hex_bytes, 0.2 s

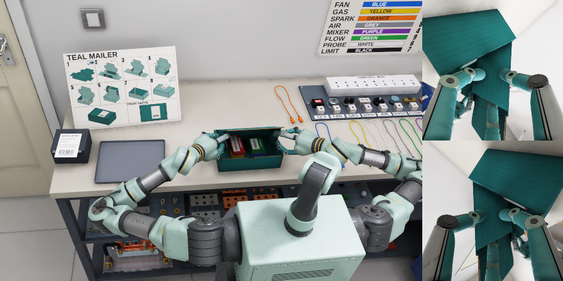R 292 1039 1007, -70 38 61, -62 10 -78, 26, tips 0 -21 146, 18 11 147, -18 11 146. L 81 1040 983, 54 38 75, -78 -10 61, 27, tips 0 21 146, 19 -12 147, -19 -11 146. Base. Camera 1977, 3 73 69, 100 -4 0

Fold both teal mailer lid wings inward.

8048007F87F08067DAC698007C180D83C8238097C081580A800800800800800800D2C800800800800800800800800800800800800
